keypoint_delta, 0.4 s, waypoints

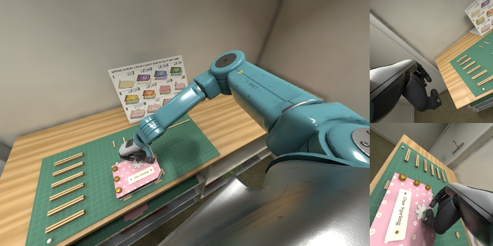R -205 508 261, 1 100 2, -100 0 4, 1, tips 18 35 106, 19 57 108, 7 44 64. L -515 163 -88, 0 100 0, 60 0 -80, 13, tips 17 -27 107, 17 -67 108, 6 -44 74. Base. Head -37 47. Camera 570, 0 73 68, 100 0 0

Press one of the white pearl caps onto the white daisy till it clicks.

R504505497496500500505500500t500505498i501495497m500501499 L500500500497500503503500496t500500500i501500500m500500500 B500500500
